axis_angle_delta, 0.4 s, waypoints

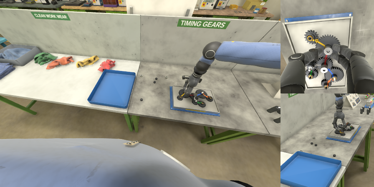R 715 -172 75, 0 0 -100, 100 6 0, 29, tips 0 -27 177, 15 25 178, -15 25 178. Base. Camera 126 21 710, 55 21 -81, 35 -93 0

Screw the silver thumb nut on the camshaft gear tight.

position: 0.2 -0.2 0.0; rotation: 0.00 0.00 1.00 41.7; gripper: 3.0; thumb: 0.0 0.0 0.0; index: 0.0 0.0 0.0; middle: 0.0 0.0 0.0
base: 0.0 0.0 0.0
